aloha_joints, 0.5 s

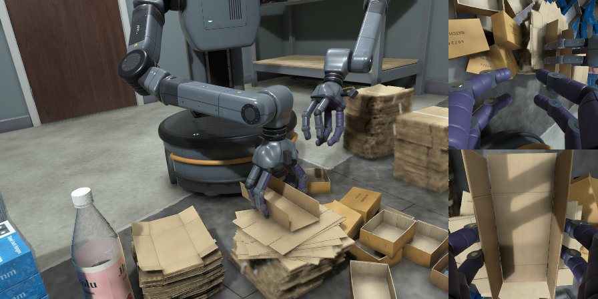R joints 45 19 -60 66 -133 83 114, 622 -28 182, 0 0 -100, -25 97 0, 92, tips 22 -55 176, 22 56 176, -22 56 176, -22 -56 176. L joints 86 80 -125 119 -108 17 -27, 485 173 283, 42 -47 -77, 22 -78 59, 35, tips 22 27 175, 22 -27 176, -22 -27 176, -22 27 176. Torso joints 143. Camera 1359 -318 636, -91 20 -35, 24 97 -9
[1.493, 1.390, -2.181, 2.071, -1.885, 0.303, -0.463, 0.23, 0.022, 0.027, 0.175, 0.022, -0.027, 0.176, -0.022, -0.027, 0.176, -0.022, 0.027, 0.176, 0.785, 0.332, -1.045, 1.158, -2.319, 1.443, 1.989, 0.61, 0.022, -0.055, 0.176, 0.022, 0.056, 0.176, -0.022, 0.056, 0.176, -0.022, -0.056, 0.176, 0.143]

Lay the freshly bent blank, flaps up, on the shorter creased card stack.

[1.493, 1.390, -2.181, 2.071, -1.885, 0.303, -0.463, 0.23, 0.022, 0.027, 0.176, 0.022, -0.027, 0.176, -0.022, -0.027, 0.176, -0.022, 0.027, 0.176, 0.809, 0.358, -1.035, 1.226, -2.297, 1.503, 2.012, 0.59, 0.022, -0.055, 0.176, 0.022, 0.054, 0.176, -0.022, 0.054, 0.176, -0.022, -0.055, 0.176, 0.143]
